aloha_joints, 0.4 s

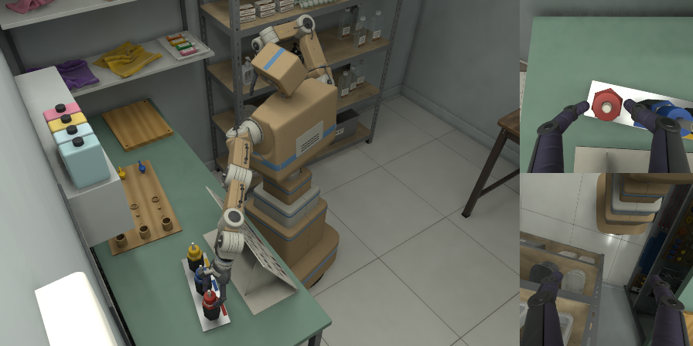R joints 144 18 -97 108 -83 47 90, 313 -146 238, 0 0 -100, 0 100 0, 126, tips 0 -74 146, 0 74 147. L joints 74 138 -142 24 -11 67 -155, -320 786 122, 8 39 -92, 98 -20 0, 51, tips 0 34 146, 0 -33 146. Torso joints 349. Base. Camera -976 1237 1400, 50 -53 -68, -73 -68 -1
[1.293, 2.404, -2.473, 0.420, -0.197, 1.172, -2.700, 0.40, 0.000, 0.034, 0.146, 0.000, -0.033, 0.146, 2.515, 0.318, -1.693, 1.888, -1.457, 0.827, 1.568, 1.00, 0.000, -0.074, 0.146, 0.000, 0.074, 0.147, 0.349, 0.000, 0.000, 0.000]

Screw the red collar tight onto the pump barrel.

[1.118, 2.486, -2.233, 0.778, -0.446, 0.826, -2.521, 0.41, 0.000, 0.034, 0.146, 0.000, -0.034, 0.147, 2.515, 0.318, -1.693, 1.888, -1.457, 0.827, 1.568, 1.00, 0.000, -0.074, 0.146, 0.000, 0.074, 0.147, 0.349, 0.000, 0.000, 0.000]
